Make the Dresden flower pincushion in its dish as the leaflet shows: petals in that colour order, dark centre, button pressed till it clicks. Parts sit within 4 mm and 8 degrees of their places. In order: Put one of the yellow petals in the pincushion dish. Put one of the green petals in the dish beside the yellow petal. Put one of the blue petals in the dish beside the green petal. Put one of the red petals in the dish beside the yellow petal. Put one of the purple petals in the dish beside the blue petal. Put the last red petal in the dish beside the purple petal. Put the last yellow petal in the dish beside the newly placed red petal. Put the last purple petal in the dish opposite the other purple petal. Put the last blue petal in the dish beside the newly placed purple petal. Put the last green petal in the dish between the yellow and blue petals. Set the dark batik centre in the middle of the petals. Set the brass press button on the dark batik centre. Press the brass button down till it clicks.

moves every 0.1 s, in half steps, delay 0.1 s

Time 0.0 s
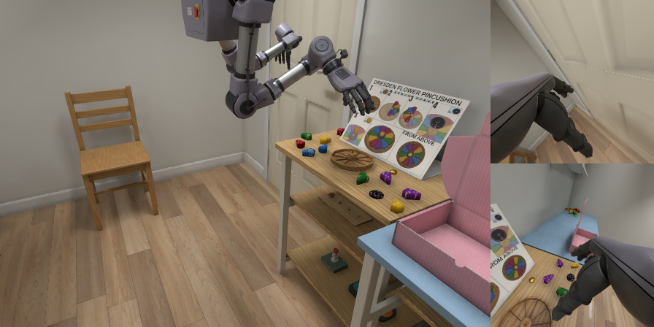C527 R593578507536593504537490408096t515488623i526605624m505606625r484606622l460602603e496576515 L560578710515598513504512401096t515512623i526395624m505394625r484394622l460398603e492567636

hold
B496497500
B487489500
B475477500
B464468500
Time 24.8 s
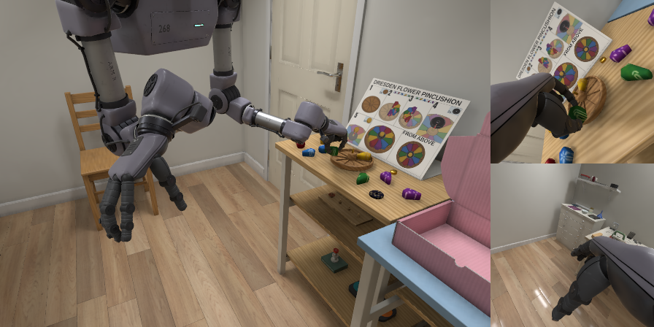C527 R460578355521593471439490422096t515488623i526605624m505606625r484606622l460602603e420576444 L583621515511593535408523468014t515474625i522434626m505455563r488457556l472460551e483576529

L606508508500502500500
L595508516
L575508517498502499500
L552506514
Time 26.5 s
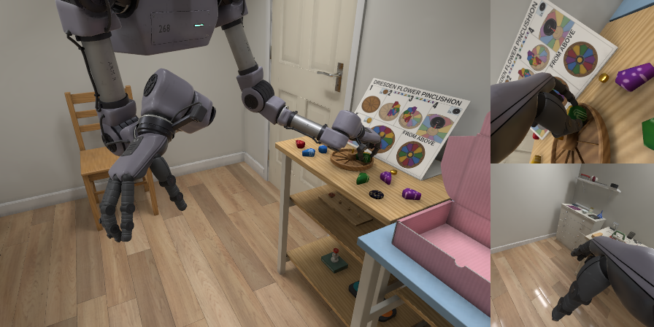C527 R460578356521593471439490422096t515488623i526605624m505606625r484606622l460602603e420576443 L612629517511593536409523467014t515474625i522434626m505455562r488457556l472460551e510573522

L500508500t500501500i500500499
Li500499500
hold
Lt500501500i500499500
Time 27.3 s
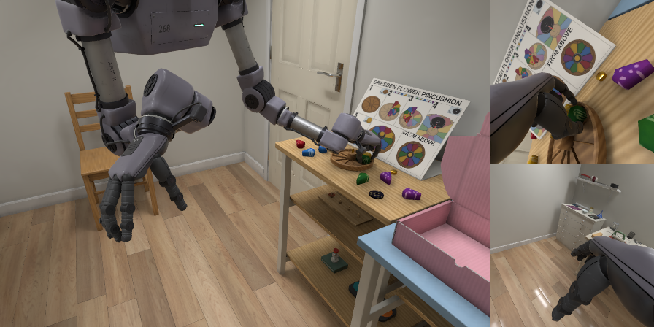C527 R460578356521593471439490422096t515488623i526605624m505606625r484606622l460602603e420576443 L612631517511593536409523467022t514479625i523428626m505455563r488457556l472460551e511572522

L496480503m500500507r500503507l501502506
L487468507497496496500t500501500i500498500m500500506r500502506
L467468519494490490500t500505500i500495500m500500505r500501504l500501503
L448476529489482483500m500500504r500500503
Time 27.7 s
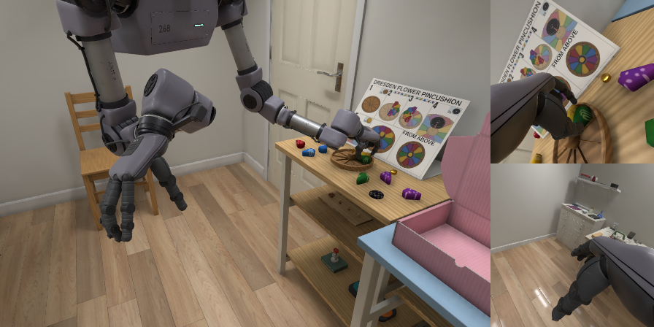C527 R460578356521593471439490422096t515488623i526605624m505606625r484606622l460602603e420576443 L610627518512593535410524465023t514480625i523427626m505456571r489460564l473462557e509573524

L438486536486476479500
L438492535485474476500t501501500l500500501
L441496535484474478500
L438498536481474481500
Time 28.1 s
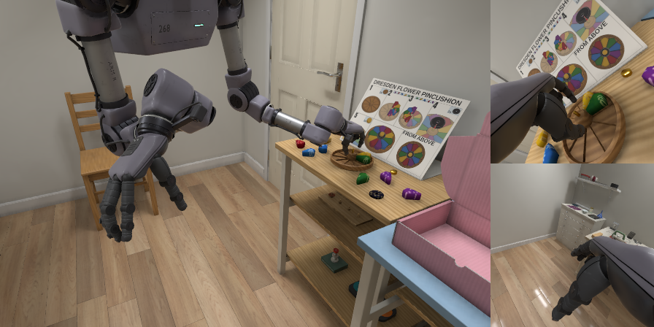C527 R460578356521593471439490422096t515488623i526605624m505606625r484606622l460602603e420576443 L599624525521594528421533448029t515484625i523423626m505456574r489460566l473463559e497575533

L441498535478474482500
L440500536477474483500
L440504536478474486500
L440506536477474488500
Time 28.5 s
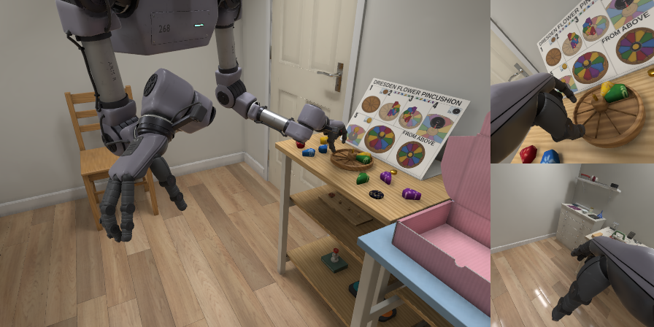C527 R460578356521593471439490422096t515488623i526605624m505606625r484606622l460602603e420576443 L586623532528594517437532430029t515484625i523423626m505456574r489460566l473463559e486574542

L441510535476474490500
L440512536474472493500
L443514536473474495500
L446516535475476496500
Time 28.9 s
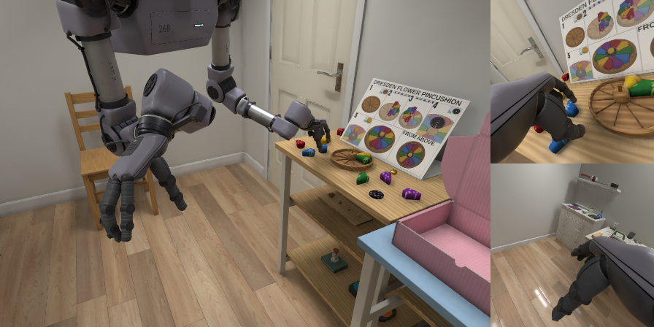C527 R460578356521593471439490422096t515488623i526605624m505606625r484606622l460602603e420576443 L575625539532594506453522414029t515484625i523423626m505456574r489460566l473463559e477571550

L453516530483484498500
L464512522491490500500
L480506512
hold
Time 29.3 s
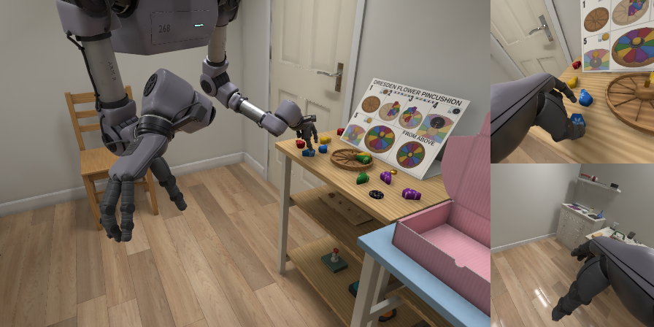C527 R460578356521593471439490422096t515488623i526605624m505606625r484606622l460602603e420576443 L566628544534594499463513408029t515484625i523423626m505456574r489460566l473463559e470567558

L500500500500500500500
hold
hold
L500514500
L501528498t500498500i500502500
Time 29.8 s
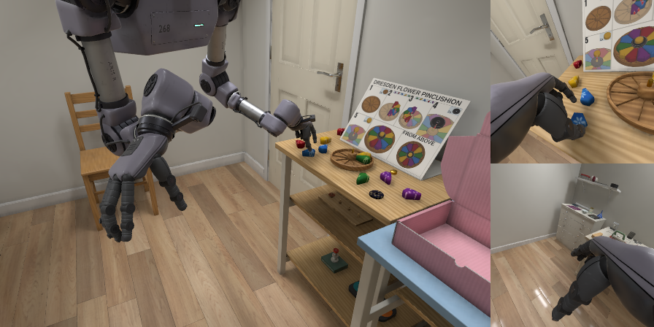C527 R460578356521593471439490422096t515488623i526605624m505606625r484606622l460602603e420576443 L565628544534594499463512408029t515484625i523423626m505456574r489460566l473463559e470567558

L501534498t500494500i500505500
L500530500t500491500i499509500
L500520500t500489500i499510500
Lt500498499i500503499
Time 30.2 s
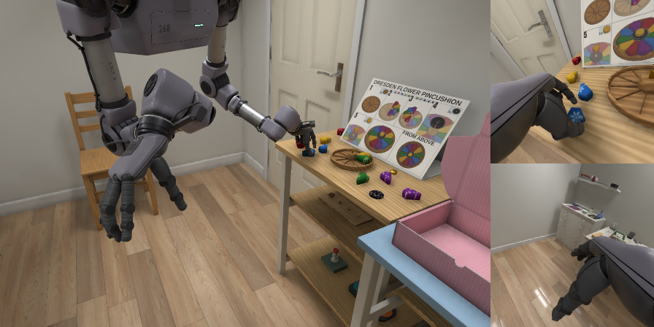C527 R460578356521593471439490422096t515488623i526605624m505606625r484606622l460602603e420576443 L566634544534594499463513408021t515479625i523428626m505456574r489460566l473463559e470568556

Lt500494498i499506498m500500498r500500498l500500499
Lt500490498i499511497m500500497r500500497l500500497
Lt501489498m500500497r500500497
Lm500500497r500500497l500500497
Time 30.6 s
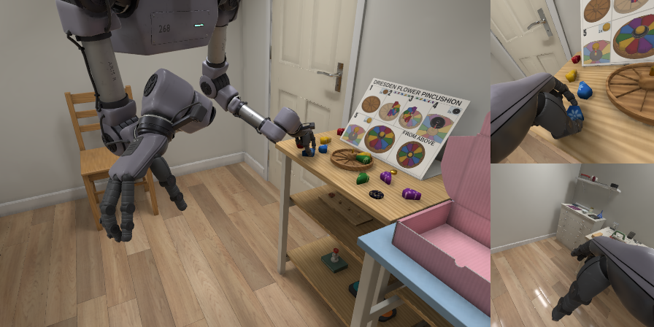C527 R460578356521593471439490422096t515488623i526605624m505606625r484606622l460602603e420576443 L566635544534594499463513408014t515474624i522433625m505456572r489460564l473463558e470568555

Lt502489497i499510497m500500497r500500497l500500498
Li499511497m500500497r500500497l500500498
Lt502490498m500500497r500500497l500500498
hold
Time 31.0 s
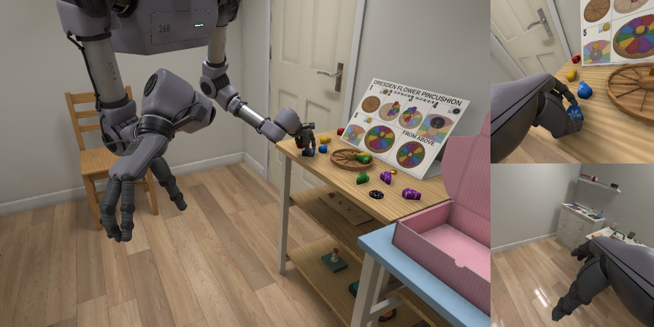C527 R460578356521593471439490422096t515488623i526605624m505606625r484606622l460602603e420576443 L566635544534594499463512408013t514473624i522434625m505456568r489460560l473463555e470568555

Lm500500497r500499498l500499498
L500498500
L500494500m500500497r500499498
L504480497500502500500m500499498r500499499l500499499
L510466494500508500500
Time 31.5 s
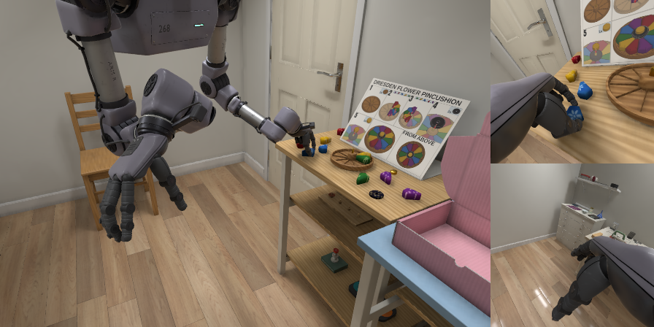C527 R460578356521593471439490422096t515488623i526605624m505606625r484606622l460602603e420576443 L566635544534594499463512408013t514474624i522434625m505456564r488459557l473462552e470568555

L518460487500520500500r500498499l500499499
L524464483500532500500
L530470482500538500500
L531474480500540500500
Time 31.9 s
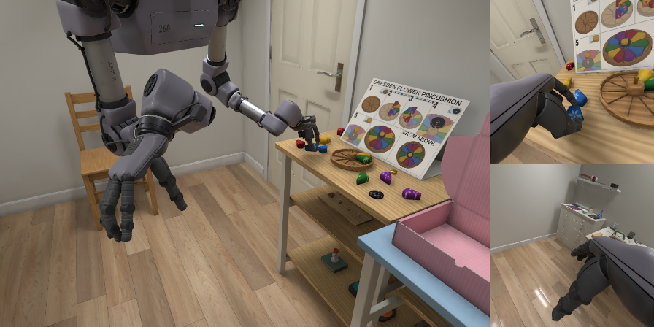C527 R460578356521593471439490422096t515488623i526605624m505606625r484606622l460602603e420576443 L569628541533594495452512413014t514474624i522434625m505455563r488457556l472461551e471566560

L532478478500540500500
L532482478500540500500
L534484477498540499500
L535486476498540499500
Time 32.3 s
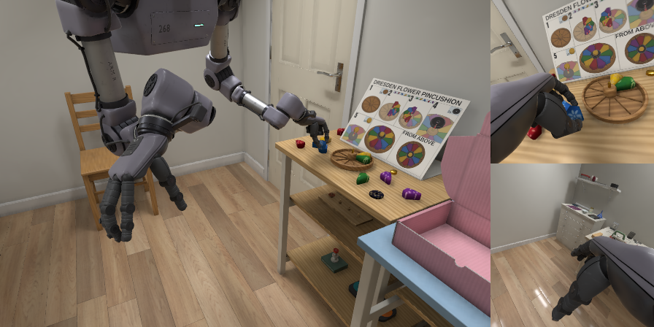C527 R460578356521593471439490422096t515488623i526605624m505606625r484606622l460602603e420576443 L575623537530594486430513430014t514474624i522434625m505455563r488457556l472460551e474563567

L535490476500540500500
L535494476500538500500
L538496475500540500500
L537496477500538500500
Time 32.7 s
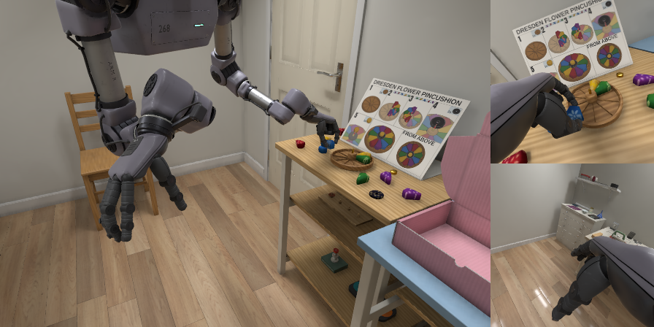C527 R460578356521593471439490422096t515488623i526605624m505606625r484606622l460602603e420576443 L582621531525594478413512453014t514474624i522434625m505455563r488457556l472460551e480560572

L537500477500538500500
L538502475498540499500
L536502474498540499500t503489497l500499500
L536504474500540500500
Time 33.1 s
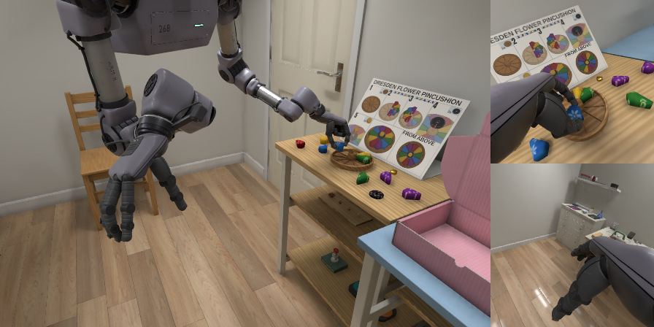C527 R460578356521593471439490422096t515488623i526605624m505606625r484606622l460602603e420576443 L589621526518594472403512478014t514474624i522434625m505455563r488457556l472460551e488558574

L536504474500538500500
L536506474500538500500
L538506475500540500500
L538506475500538500500
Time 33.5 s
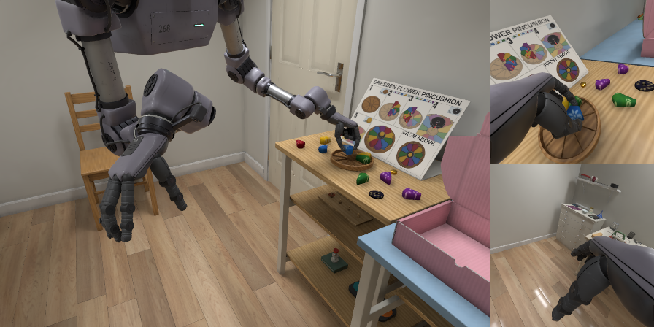C527 R460578356521593471439490422096t515488623i526605624m505606625r484606622l460602603e420576443 L596622520510594468401512506014t515473624i522434625m505455563r488457556l472460551e496558572

L535508476500530500500
L533508476500520500500
L520506483500512500500
hold
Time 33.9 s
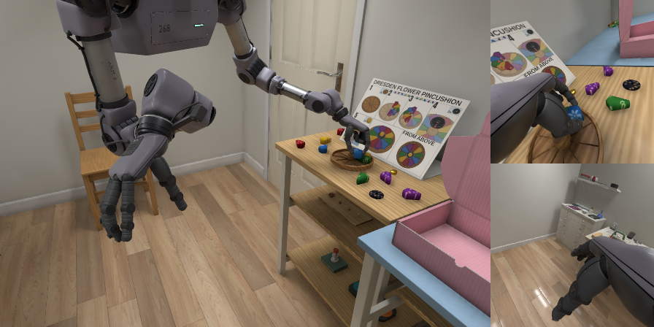C527 R460578356521593471439490422096t515488623i526605624m505606625r484606622l460602603e420576444 L604624515503594466405513527014t515473624i522434625m505455563r488457556l472460551e506559568

hold
hold
hold
L500510500
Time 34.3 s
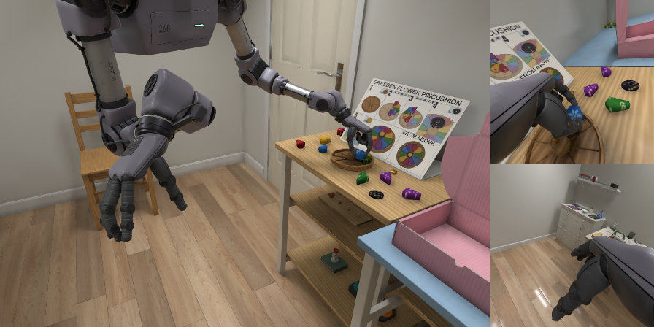C527 R460578356521593471439490422096t515488623i526605624m505606625r484606622l460602603e420576443 L605624514502594466405513529014t515473624i522434625m505455563r488457556l472460551e507559567

L498518499500502500500
L498524499
L500524500500502500500
L500524500
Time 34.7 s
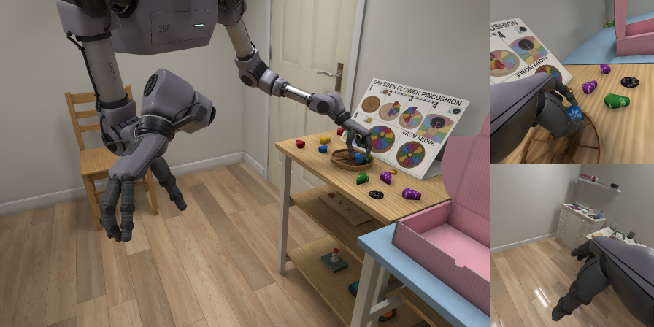C527 R460578356521593471439490422096t515488623i526605624m505606625r484606622l460602603e420576443 L604628514502594466405513530014t515473624i522434625m505455563r488457556l472460551e507560565

L500522500t501492498i499508498
L500516500t501497500i500503500
Lt500501500i500499500
hold
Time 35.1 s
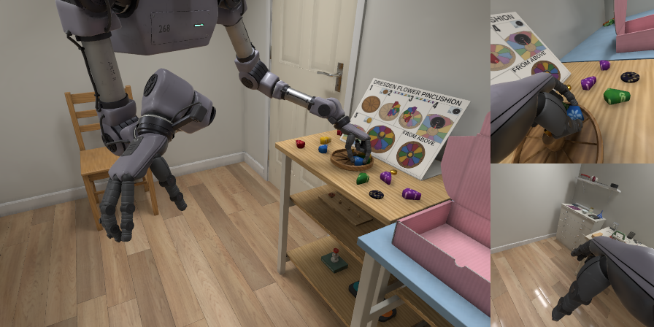C527 R460578356521593471439490422096t515488623i526605624m505606625r484606622l460602603e420576443 L604632514502594466406513530015t515474624i522433626m505455563r488457556l472460551e508562562

Li500499500
Lt500501500i500499500
Lt500502500i500498500
Lt500503500
Lt500502500i500498500m500501502r500501502l500501502
L498490504m500501506r500502506l500501504
L495476506r500503506l500501504
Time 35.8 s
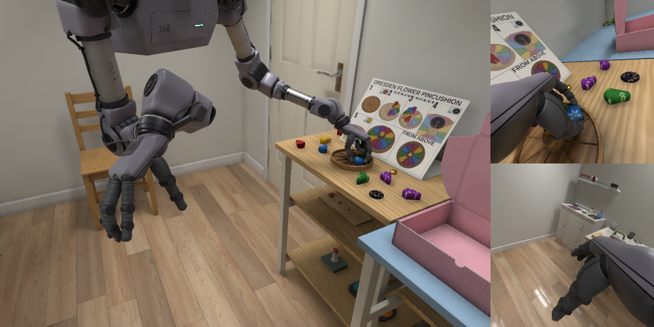C527 R460578356521593471439490422096t515488623i526605624m505606625r484606622l460602603e420576443 L604632514502594466406513530020t515478624i523430625m505456564r488457557l472460552e508562562

L484472518502508496500t500504500i500496500m500500506r500502506l500501504
L470478532501520489500t500506500i500494500m500500506r500501505l500501504
L463488541501530485500l500501503
L463494541502534483500l500501502
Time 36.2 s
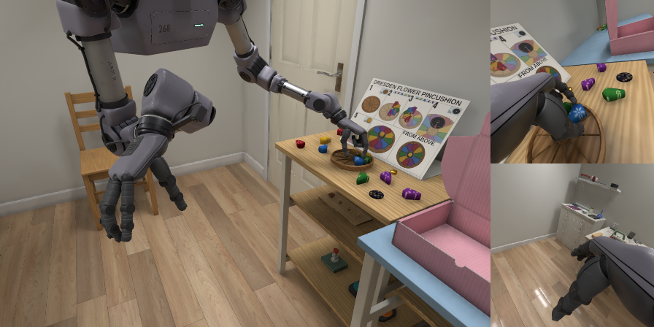C527 R460578356521593471439490422096t515488623i526605624m505606625r484606622l460602603e420576443 L600627519503594467409517538026t515482624i523425626m505456573r489460565l473462558e506557570

L466496539502534483500m500500501
L467498537502534483500
L466500539504534484500
L467500537504534484500
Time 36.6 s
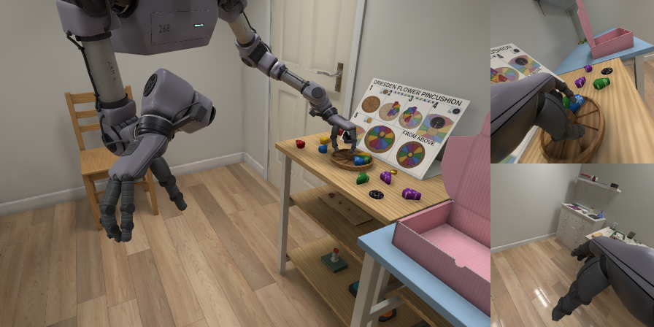C527 R460578356521593471439490422096t515488623i526605624m505606625r484606622l460602603e420576443 L593626527507594467424526559029t515484624i523423626m505456574r489460566l473462559e508545582

L467500537505536482500
L468498535505536482500
L468498535506536485500
L468500535506536485500
